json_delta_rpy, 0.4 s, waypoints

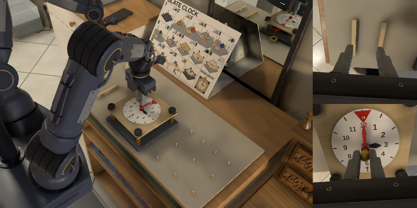R 425 -118 133, 0 0 -100, 1 -100 0, 15. L 442 161 142, 0 -1 -100, 1 -100 1, 40. Base. Camera -46 -748 914, 46 53 -71, 76 -65 1

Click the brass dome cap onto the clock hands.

{"right": {"position": {"x": 0.0, "y": 0.0, "z": -2.1}, "grip": 0.00}, "left": {"position": {"x": 0.0, "y": 0.1, "z": 0.0}}, "base": {"forward": 0.0, "left": -0.1, "turn_left": 0.0}}
